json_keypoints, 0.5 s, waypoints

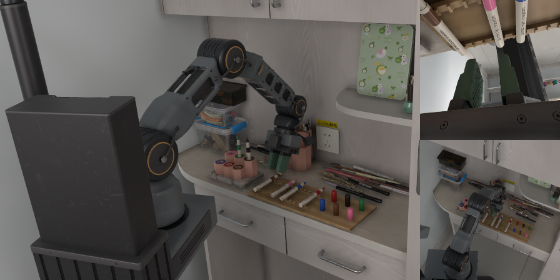R 479 -183 94, -39 17 -90, -45 -89 2, 23. Base. Camera -865 -592 776, 84 39 -38, 37 -92 -11
{"arm": {"points": [526.1, -203.7, 202.6, 488.6, -163.7, 93.8, 469.5, -201.9, 94.7]}, "base": [0.0, 0.0, 0.000]}

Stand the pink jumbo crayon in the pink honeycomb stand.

{"arm": {"points": [554.2, -228.6, 169.8, 506.6, -185.9, 66.0, 490.2, -225.3, 66.1]}, "base": [0.2, 0.0, 0.000]}
